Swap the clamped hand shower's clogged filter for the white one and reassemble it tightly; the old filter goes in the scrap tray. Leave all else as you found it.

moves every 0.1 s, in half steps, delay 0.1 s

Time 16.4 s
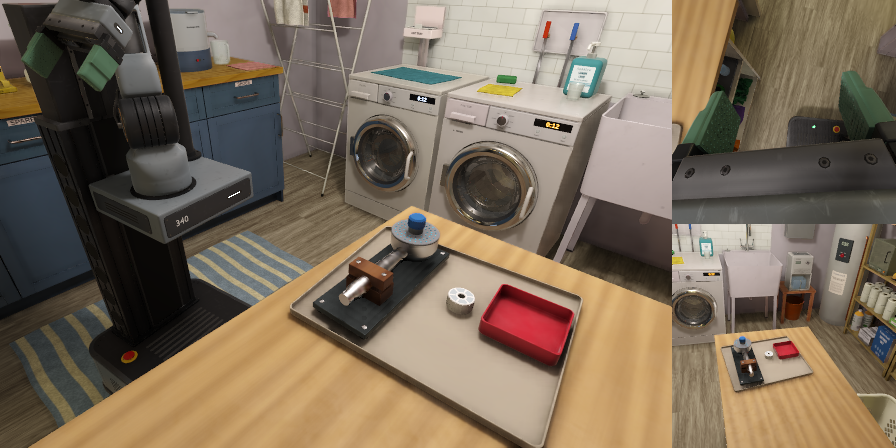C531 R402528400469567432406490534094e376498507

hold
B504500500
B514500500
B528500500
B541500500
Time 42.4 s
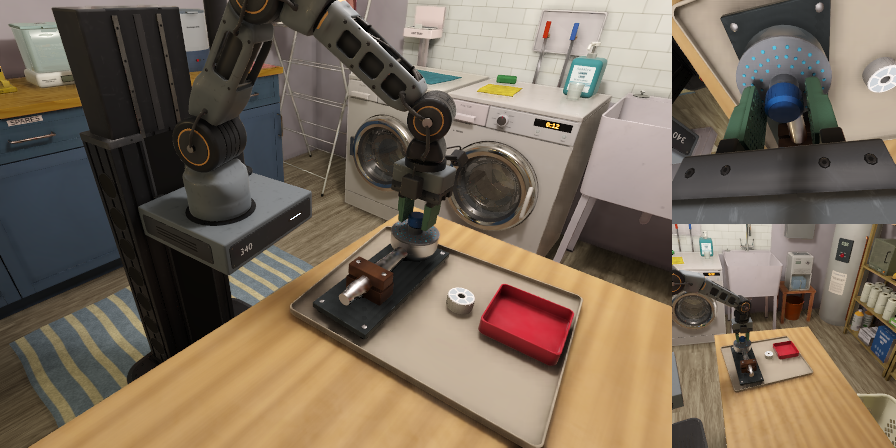C531 R541591409500600500577500436039e473500434

hold
R500500500500500500489
hold
hold
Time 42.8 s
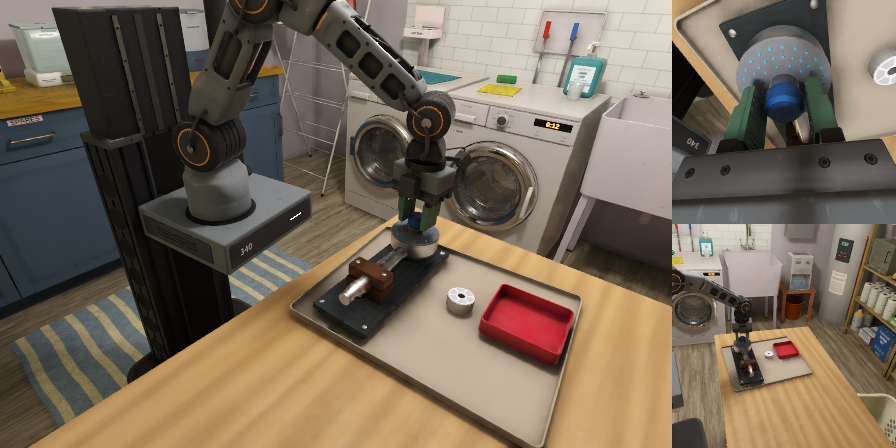C531 R541591409500600500570500428039e473500434

hold
hold
hold
R500498500500492500500
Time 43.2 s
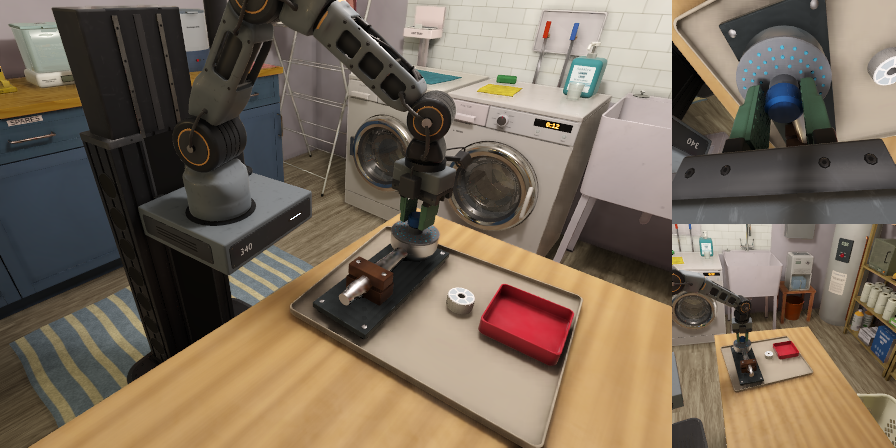C531 R541591409500600500570500429031e473500434

R500498500500452500495
R500498500500412500500
R500498500499394502500
R500498500499390502500
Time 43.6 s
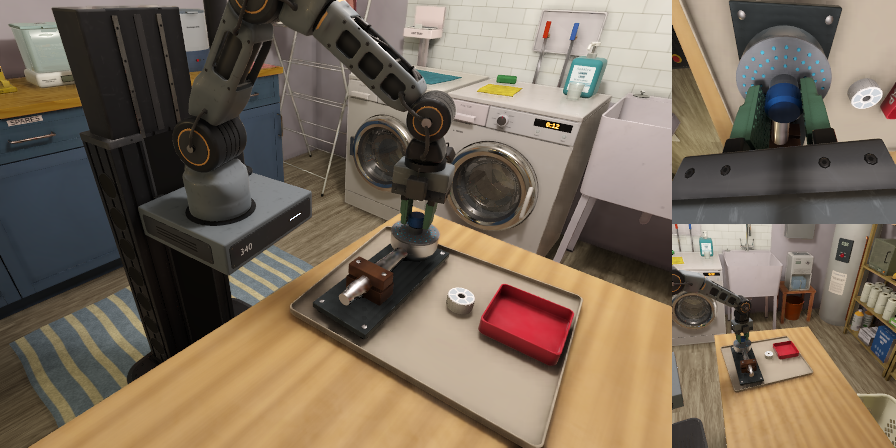C531 R541591409500600500594500466031e473500434

R500498500499390502500
R500498500499390502500
R500498500499390502500
R500498500499390502500
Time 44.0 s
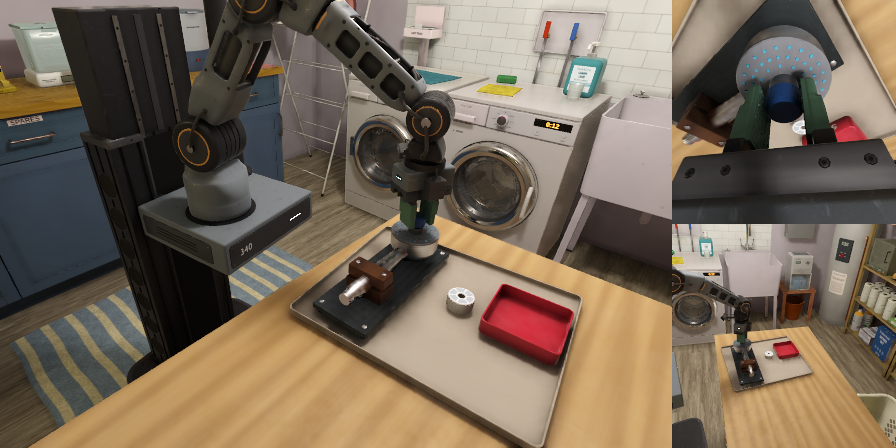C531 R541591409500600500588499547031e473500434

R500498500499390502500
R500498500499390502500
R500498500497392500500
R500498500497390500500
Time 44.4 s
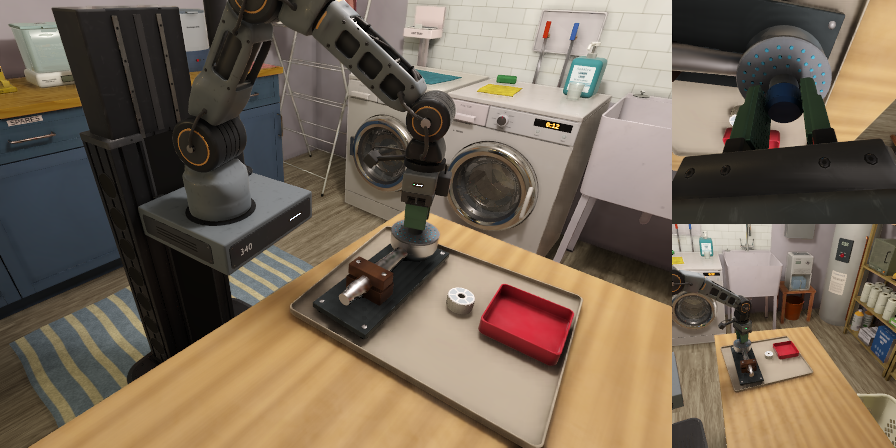C531 R541591409500600501524499597031e473500434

R500498500497390500500
R502498501497390500500
R502498501497390500500
R502498501497390500500
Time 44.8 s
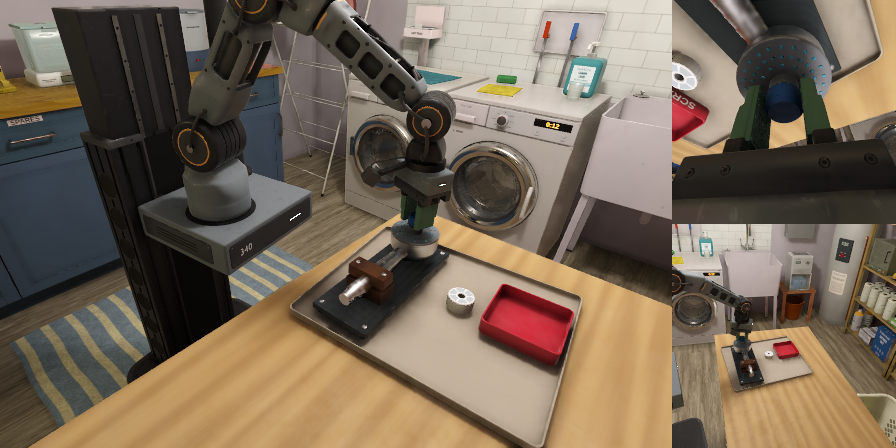C531 R541591409500600501444499583031e473500434

R502496501497390500500
R502496501497390500500
R502496501498392499500
R502494501498392499500
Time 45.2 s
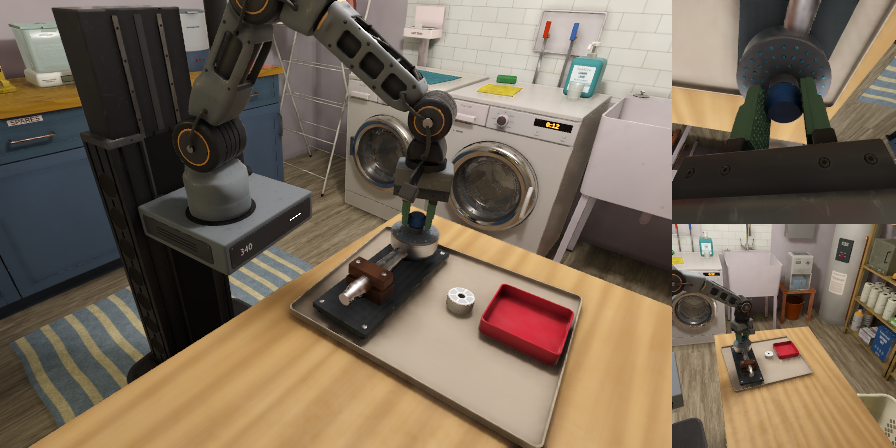C531 R541591409499600501401499514031e473500434

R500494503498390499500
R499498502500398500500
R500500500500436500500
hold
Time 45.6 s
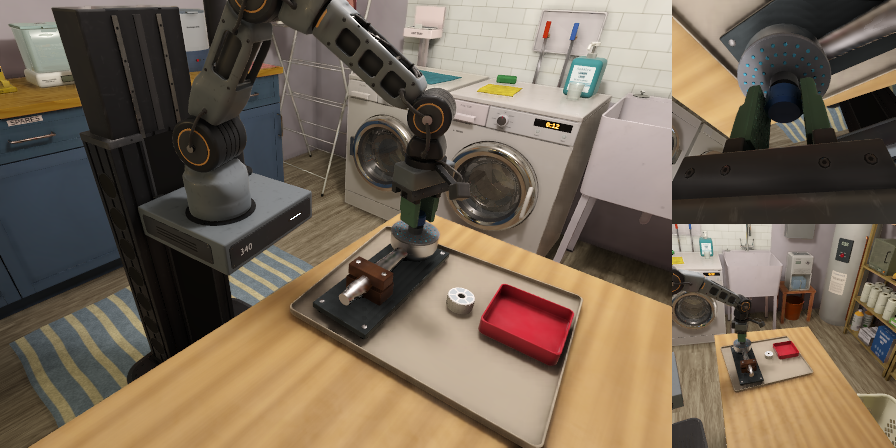C531 R541590409500600500419500441031e473500434

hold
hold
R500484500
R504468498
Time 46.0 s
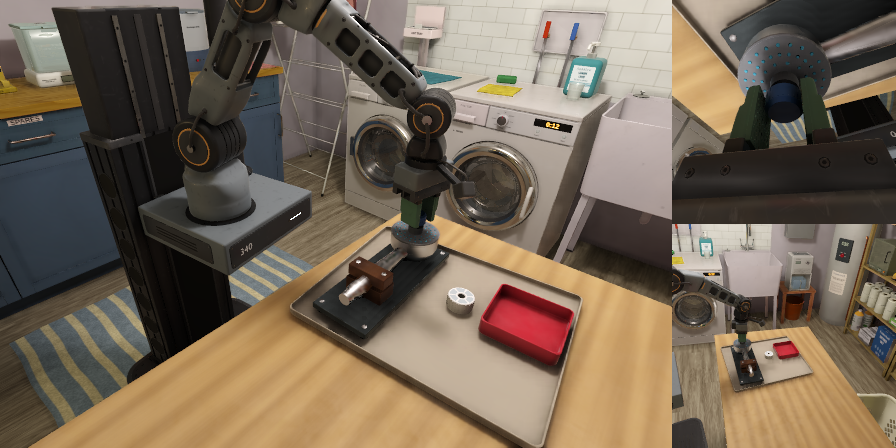C531 R541590409500600500421500438031e472500434

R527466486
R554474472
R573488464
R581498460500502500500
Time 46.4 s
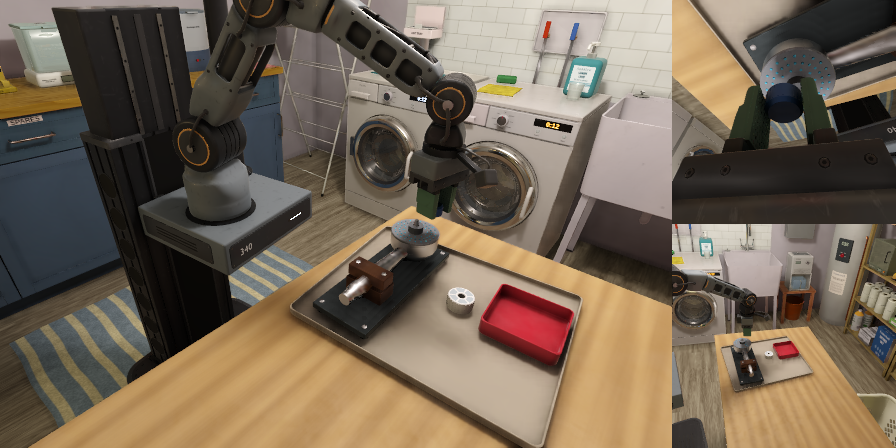C531 R549583405500600500421500438032e475501433

R582512459
R577526462
R551554475
R526580487
